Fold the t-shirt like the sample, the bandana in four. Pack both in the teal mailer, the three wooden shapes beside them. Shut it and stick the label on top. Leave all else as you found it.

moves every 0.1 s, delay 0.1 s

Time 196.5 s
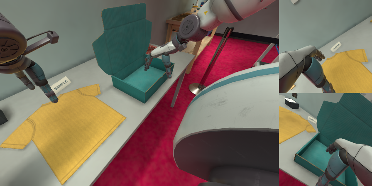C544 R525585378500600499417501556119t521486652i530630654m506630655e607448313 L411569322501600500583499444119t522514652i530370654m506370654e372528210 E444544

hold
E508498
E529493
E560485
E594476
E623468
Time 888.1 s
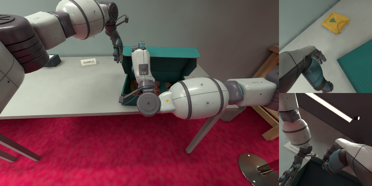C542 R496549370489507599499400507000t521548653i530566654m506567654e618556313 L465579417498584446495446416086t521495653i530388655m506389655e420523320 E495542

R502490509498498500500e506488498
R502485512495499499500e505483499
R502482516494500499500e503482500
R502482518495500499500e503484500
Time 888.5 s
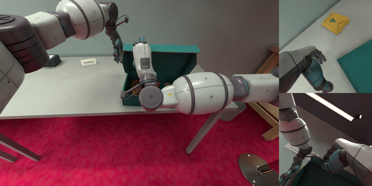C542 R497544375487512598498401511000t521548653i530566654m506566654e620550313 L465579417498584446495446416086t521495653i530388655m506389655e420523320 E495542

R502482520495500500500
R502483521495500500500
R502484521495500499500
R502486521495500499500e501485500
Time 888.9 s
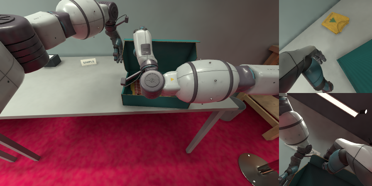C542 R497537383488518598497402518000t521548653i530566654m506566654e620545313 L465579417498584446495446416086t521495653i530388655m506389655e420523320 E495542

R502488518495500499500
R502490515495500500500
R501495509
R501497505t502516495i499490497m500495498
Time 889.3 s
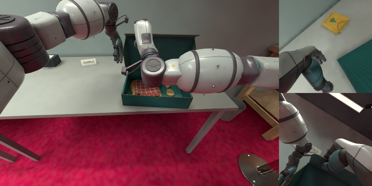C542 R498534389488525596497403524000t522548653i530566654m506566654e621542313 L465579417498584446495446416086t521495653i530388655m506389655e420523320 E495542

Rt501505498i500497499m500498499
Rt500499500i500500499m500500499
Ri500500499m500501500
Rt500499500i500501500m500501500
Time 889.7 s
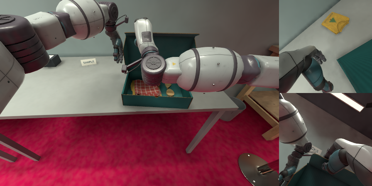C542 R498534390488524596497403524001t522547653i531568654m506567654e621541313 L465579417498584446495446416086t521495653i530388655m506389655e420523320 E495542

Ri500501500m500501500
Rt500497500i500503500m500503500
Rt500494500i500506500m500507500
hold
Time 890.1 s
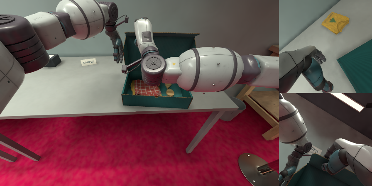C542 R498534390488524596497403524006t522544653i531571654m506570654e621541313 L465579417498584446495446416086t521495653i530388655m506389655e420523320 E495542

Rt500497500i499504500
hold
R499499497t500497500i499504500m500504500
R499497492t500498500i500502500m500502500
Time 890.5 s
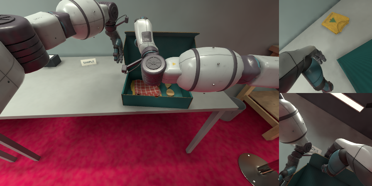C542 R498534389488524596497403524014t522540653i530576654m506575654e621541313 L465579417498584446495446416086t521495653i530388655m506389655e420523320 E495542

R498493484t500495500i500505500m500505500e501494500
R498490476t500493500i500507500m500507500e503493499
R498487470t500490500i500510500m500510500e500492500
R498488468t500491500i500509500m500510500e500494500
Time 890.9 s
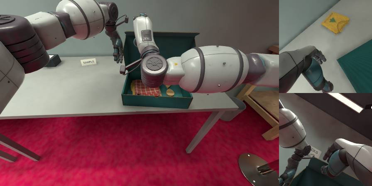C542 R497531382487524596497403524026t522535653i530582654m506581654e621540313 L465579417498584446495446416086t521495653i530388655m506389655e420523320 E495542

R498492479t500494500
hold
hold
R500501501
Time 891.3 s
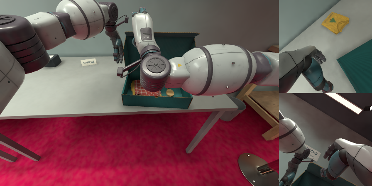C542 R497528375488524596497403524041t521527653i530589654m506590654e621538313 L465579417498584446495446416086t521495653i530388655m506389655e420523320 E495542

R501500500499499499500 Lt500499501i500501500
R509495499497497499500 L497499499501499499500
R520490498494495499500 L494500497502499497500t500498501m500502500
R532485498490492499500e545483464 L490501495504498495500m500500499
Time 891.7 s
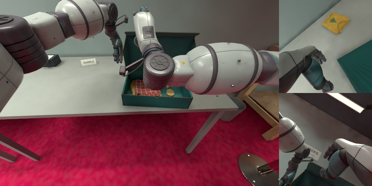C542 R500526375485529595495404528042t521527653i530589654m506590654e627537309 L464579417500585447495447415085t521494654i530389655m506389655e417523319 E495542

R540482497487490499500e555477451 L489501493505497493500t501493500i500504500m500502499
R545483497485489499500e556480443 L487501493505497492500t500500499i500503500m500502500
R547486496485489499500e554483438 L488502493505497492500t500498500i500505500m500504501
R549493497485489500500 L489505493504497492500t500498500m500503500
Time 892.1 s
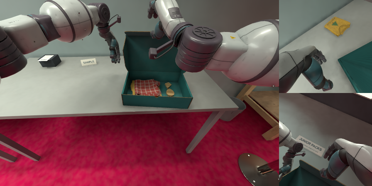C542 R517521374473547584488412545042t521527653i530589654m506590654e648528288 L460580415510588453494454412079t521492653i530392655m506392655e402525314 E495542

R551494497485491500500 L491503493505497492500t500490500i500507500m500504500
R552500496485492501500 L492505492504497492500t500498500i500502500m500502500
R552500496486494502500 L494503493504497492500t500498500i500503500m500502500
R552503497487495502500e523500447 L495504493504497493500t500502500i500499500m500502500
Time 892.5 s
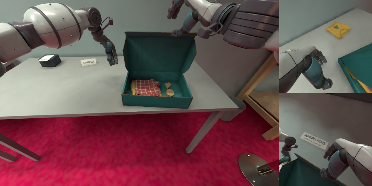C542 R537521372464562570483422560042t521527653i530589654m506590654e663528263 L457581412522589460493460408070t521487653i530397655m506395655e389529308 E495542

R552505497487495501500 L497504493504497493500t500499500i500501500e476506485
R552506497487495501500 L498504493504497493500i500501500m500501500
R551507497487495502500 L499503493504497493500t500494500i500505500m500502500
R548510498486495502500 L499507492504497493500t500498500i500502500m500503500
